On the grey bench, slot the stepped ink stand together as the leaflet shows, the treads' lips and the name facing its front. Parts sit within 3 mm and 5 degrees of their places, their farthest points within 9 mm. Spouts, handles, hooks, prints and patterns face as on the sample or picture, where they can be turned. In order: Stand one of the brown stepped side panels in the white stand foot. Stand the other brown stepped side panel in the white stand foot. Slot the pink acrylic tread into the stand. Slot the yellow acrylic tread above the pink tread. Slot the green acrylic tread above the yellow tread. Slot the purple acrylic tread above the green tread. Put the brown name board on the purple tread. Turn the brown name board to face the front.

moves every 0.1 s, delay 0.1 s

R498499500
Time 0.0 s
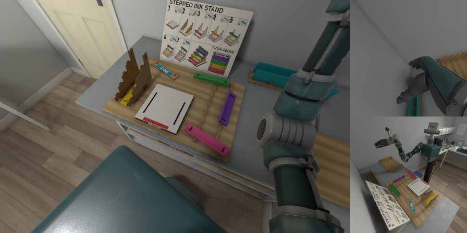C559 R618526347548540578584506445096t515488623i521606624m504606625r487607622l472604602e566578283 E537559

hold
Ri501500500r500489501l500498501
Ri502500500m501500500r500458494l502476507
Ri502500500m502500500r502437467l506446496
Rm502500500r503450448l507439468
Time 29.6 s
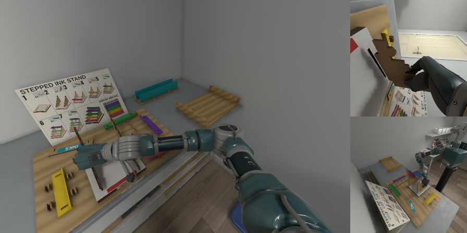C540 R414612323436556553426475437000t513538624i522551626m505554624r490543557l480538554e544589324 E479540

R499503497496499503500
hold
hold
hold
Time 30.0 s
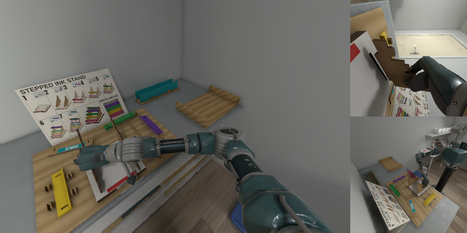C540 R414614322433556548428468438000t513538624i522551626m505553624r490543557l480538554e545591323 E479540

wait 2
R500503499
R500506499
R500507499
hold
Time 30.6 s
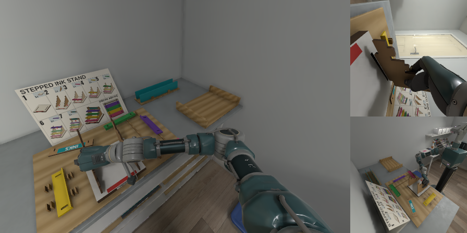C540 R414615322433556549428468438000t513538624i522551626m505553624r490543557l480538554e545591323 E479540

R500501499
R501500500
R500500499501500499500
R499500498502500498500
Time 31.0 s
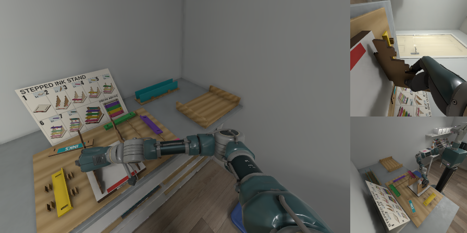C540 R414616322433556549428468438000t513538624i522551626m505553624r490543557l480538554e545592322 E479540

R497500497503500497500
R497500497504500496500
R496500496504500495500
R496500496504500495500
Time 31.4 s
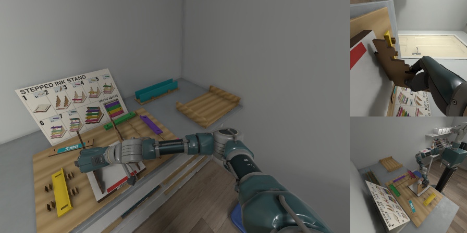C540 R413616322435557551427473437000t513538624i522551626m505553624r490543557l480538554e544591323 E479540

R497500496503500496500
R498500497503500497500
R498500497502500498500
hold
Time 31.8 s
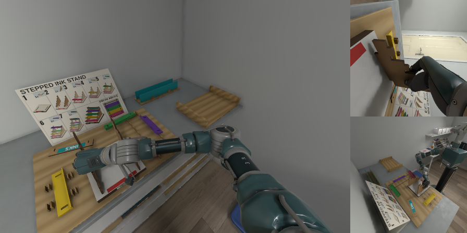C540 R413616321438558553426480436000t513538624i522551626m505553624r490543557l480538554e541589324 E479540

hold
hold
hold
R499502498501500498500
R498505497502500496500
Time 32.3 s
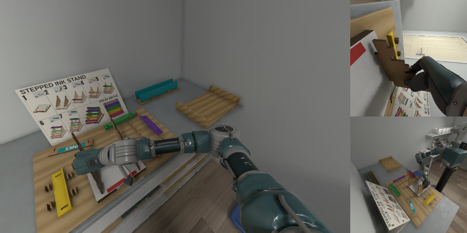C540 R412616321439558554426481436000t512538624i522551626m505553624r490543557l480538554e540589324 E479540

R498508497
R500511498500500499500
R501514500499500501500
R501517501
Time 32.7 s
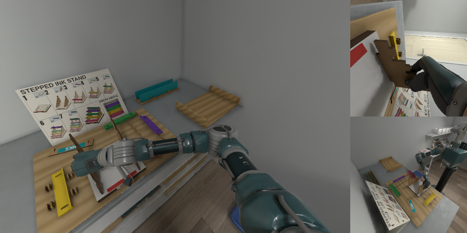C540 R411617321439558555426484435000t510538624i522551626m504554624r490543557l480538554e539589325 E479540

hold
R501508500499501499500
hold
hold
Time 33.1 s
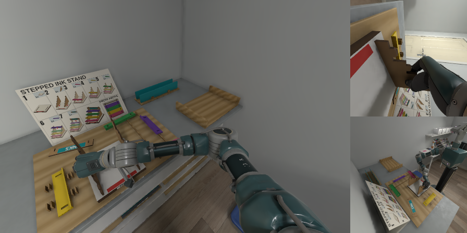C540 R411620321439558554426483435000t510538623i522551626m504554625r490543557l480538554e539591324 E479540

hold
R501503501499500501500
R502500501498500503500
hold
R501500500499500501500
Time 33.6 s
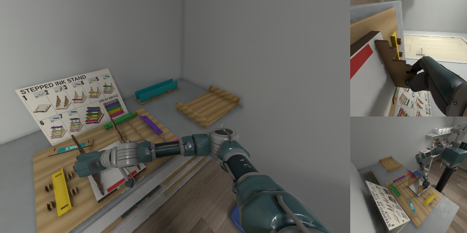C540 R412619321438557553426480435000t510538624i523551626m504554625r490543557l480538554e541591323 E479540

R500500499
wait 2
Rt500495499i500507501m500507499l499499501
Rt499481501i499507501
Rt499477501i498507501m501507499l500500501
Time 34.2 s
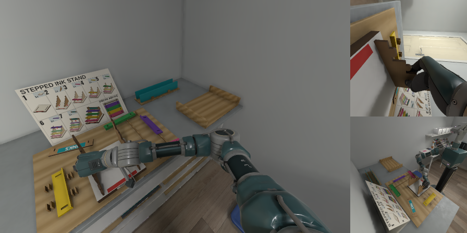C540 R412619321437557553426479436003t510537623i522554626m504557624r490543557l479538554e541592323 E479540

Rt499475501i498507501m501507499
Rt499486499i499507500m500509500
Rt499496499i500507500m499511502
Rt500502500i500507500m499512503
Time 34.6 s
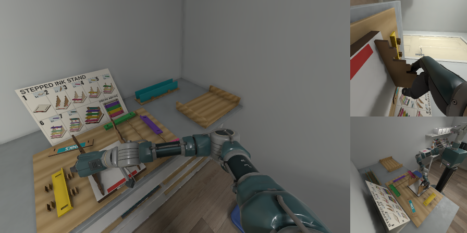C540 R412619321437557553427479436039t509511624i520563627m505567623r490543556l479538554e541592323 E479540

Ri500507499m499511501
Ri500507499m500507500
Rt500501500i500507499m500504500
Ri500508499
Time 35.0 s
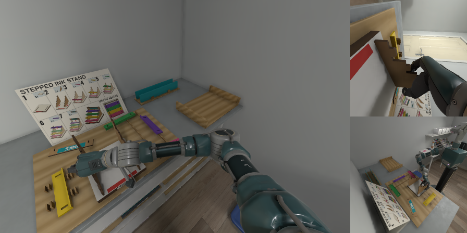C540 R412619321437557553427479436046t509513624i521570626m504579625r490543556l479538554e541592323 E479540

Ri500508499
hold
R503497495t506507500i503492500m502495500r500497510l500501505
R510490490t506513500i503489500m502489500
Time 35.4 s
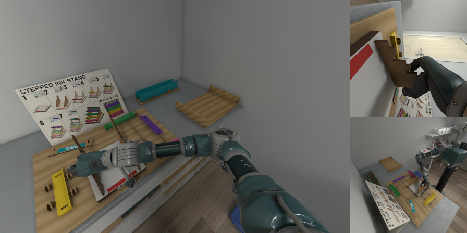C540 R412619321437557553427479436051t509514624i521580625m504580625r490543556l479538554e541592323 E479540

R517485484t505512500i502489500m502488500
R520482482t501510500m500488500r500500502
R519480480498504498500t500502500i500496500m500495500
R516477480496511495500t500502500i500496500m500496500
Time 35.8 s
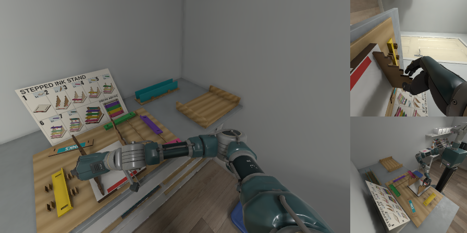C540 R418614316437557553427479436026t515527624i524568625m506567625r490540566l479539559e546592322 E479540

R517475484493519492500i500499500
R522475492490526490500t501512497i499495499m500493498r500500498l500501499
R532479506487531490500t500501500i501500500m500499500r499500500l501500500
R542485520485532491500t501508498i500495499m500496498r500500499l500500499
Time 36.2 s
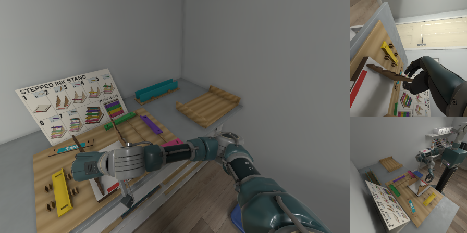C540 R429604311461570560409482462013t515533623i523563625m506561624r490540565l479539559e544594321 E479540

R549493531484532492500t500496502i500501501m500503501r500500501l500500501e518489503
R552499536484531494500t500497501e528490501
R553504537484531496500
R553508538483531498500
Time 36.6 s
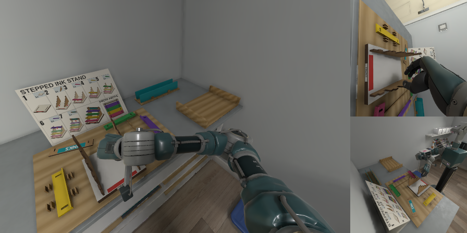C540 R446602321489584554401486501015t515532624i523563625m506562625r490540566l478539559e549591322 E479540

R552511537483531500500
R551514535483531502500
R549518531483531505500
R547520528484532507500
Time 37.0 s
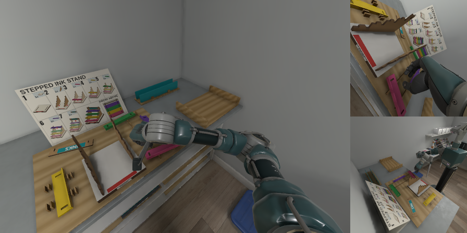C540 R471608337509596528414493550018t515530624i523563626m506563625r490540566l478539560e564591318 E479540

R543521525486530508500
R538521521488528508500
R530520515490523507500
R521518509493517506500e519500487
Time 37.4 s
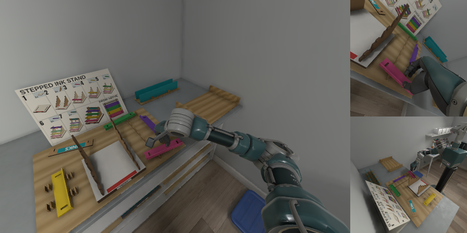C540 R488617347504600505442498581018t515530624i523563626m506563625r490540566l478539560e577593310 E479540

R511513505497510504500
hold
R500501499500501500500
hold
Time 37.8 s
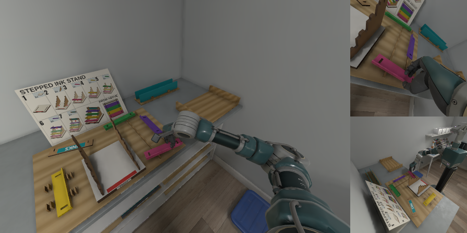C540 R492621349500600500453500588018t515530624i523563626m506563625r490540566l478539560e582594306 E479540

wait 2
R491506496
R483512494501501501500
R483517493
R489516495
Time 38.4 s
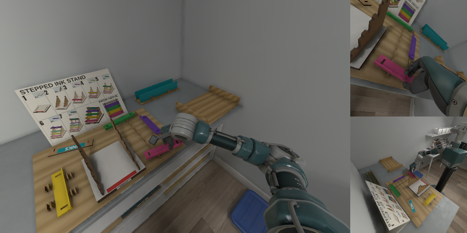C540 R490623348500600500453500588018t515530624i523563626m506563625r490540566l478539560e580596307 E479540

R495515497
R498512499
R500507499
hold
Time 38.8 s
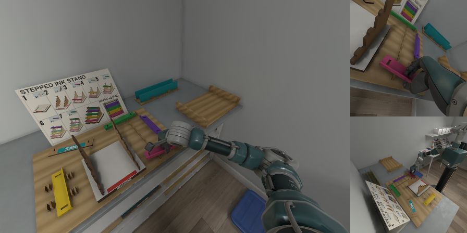C540 R486630347499600501454499589018t515530624i523563626m506563625r490540566l478539560e578599306 E479540

hold
R499501499t500505500i501494500m500495500
hold
Rt500505500i500494500m500495500
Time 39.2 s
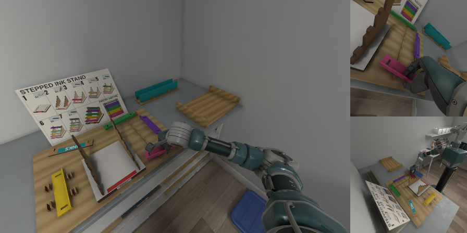C540 R486630347499600501454498589013t515533624i524561626m506561626r490540566l478539560e578599306 E479540

R500501498500500500500t500504500i500493500m500495500
Rt500504500i500494500m500495500
Rt500504500i500494499m500494500
Rt500501500i499497499m500499500
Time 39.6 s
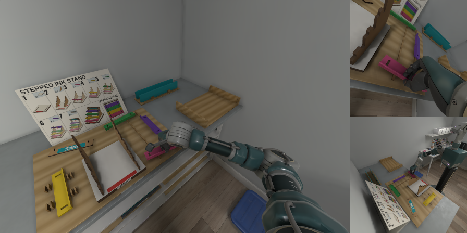C540 R486630347498600501454498589002t515537625i524554626m506555626r490540566l478539560e579599306 E479540

Rt501513495i498492497m499495497r500500499l501500499
Rt503526488i496487494m499490493r500500497l501500497
Rt504533483i495483492m499485491
Rr500500497l501500497
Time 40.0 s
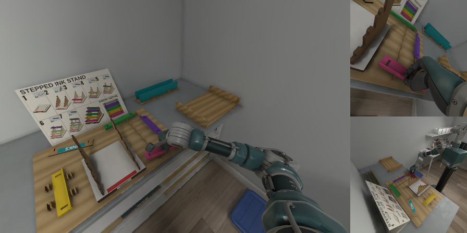C540 R486630347498600501454498589000t515539624i524552625m506553625r490540564l479539558e579599306 E479540

Rt504532483i494483492r500500497l501500498
Ri492486494l500500498
Rt505533483r500500497l500500498
hold
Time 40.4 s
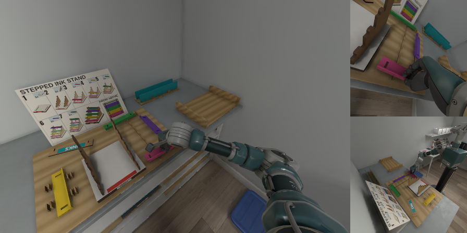C540 R486630347498600501454498589000t514538624i527549625m504553625r490540561l479539555e579599306 E479540

Rt506533483i493486493r500501497l500501498
hold
hold
Ri500483492m501485491r500501498l500501498
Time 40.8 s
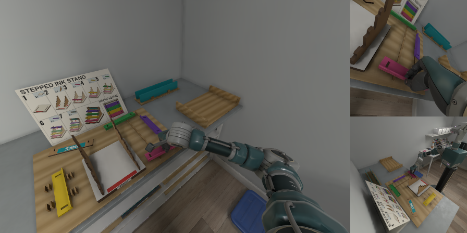C540 R486630347498600501454498589000t512539624i518551625m504553625r490541558l479540553e579599306 E479540

hold
hold
Rm498486492r499501499l502498502
hold
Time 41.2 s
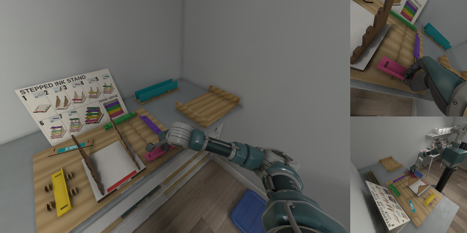C540 R486630347498600501454498589000t515539624i524550625m507553624r490541556l478541551e579599306 E479540

Rl501498503
hold
Rl501499501
hold
hold
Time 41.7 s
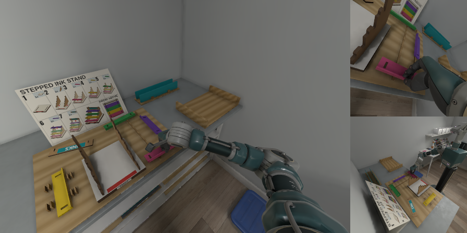C540 R486630347498600501454498589000t515539624i525550625m509553624r490542556l479538554e579599306 E479540

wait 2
R499492499
R499481498
R497465494500499500500
R494455487500498500500
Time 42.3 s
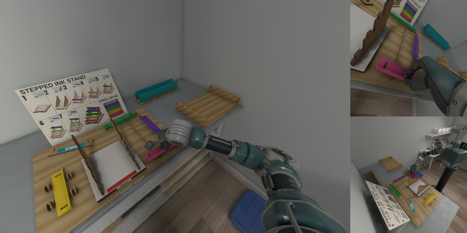C540 R486628347499600501454499589000t515539624i525550625m509553625r490542556l479538554e578598307 E479540

R485451475
R474454464500498500500
R459468457500497499500e451496525
R449484455500497499500
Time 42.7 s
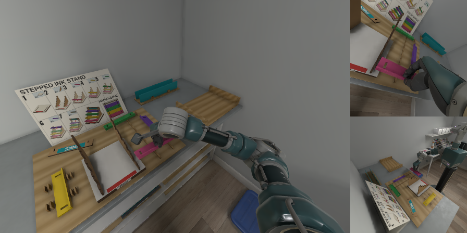C540 R479607336498600501451498587000t515539624i525550625m509553625r490542556l479538554e570595313 E479540

R448499451500495500500e444499517
R453507448499492500500e454492514
R462513448499489500500e465491509
R469517454499488500500e470501502
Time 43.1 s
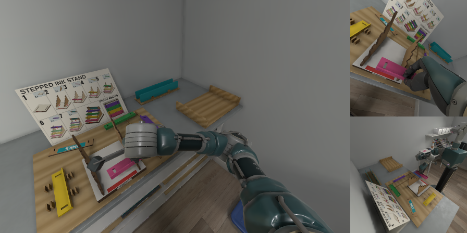C540 R462607319499600500445499584000t515539624i525550625m509553625r490542556l479538554e548593321 E479540

R477521469499490500500e482509497
R483520486499494500500
R491513497
hold
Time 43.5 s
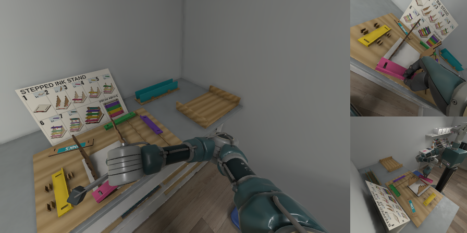C540 R451615306499600499434500575000t515539624i525550625m509553625r490542556l479538554e539595321 E479540

hold
hold
hold
R498500501500502501500
R496500503501506503500
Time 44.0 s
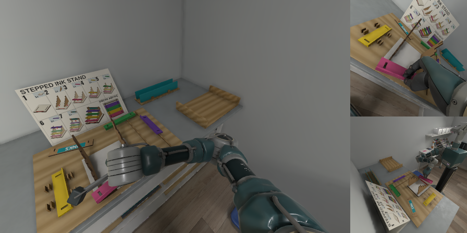C540 R451616306499600499434500576000t515539624i525550625m509553625r490542556l479538554e539596321 E479540

R494500505501509504500
R494500507501511504500
R494503508501509504500
R494505506500506503500
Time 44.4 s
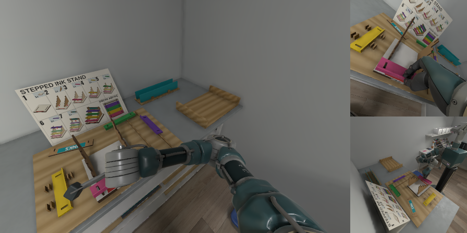C540 R449616308494600500443497582000t515539624i525550625m509553625r490542556l479538554e537597320 E479540

R496504503
hold
R499500499501500500500
hold
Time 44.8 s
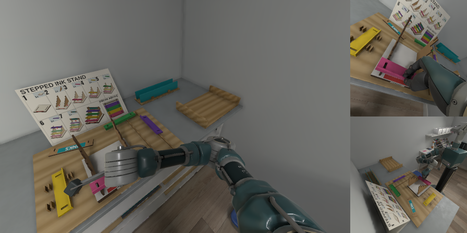C540 R447617310492600500447496585000t515539624i525550625m509553625r490542556l479538554e537599319 E479540

hold
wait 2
R499501499499500501500
R499503500
R499504501499500501500
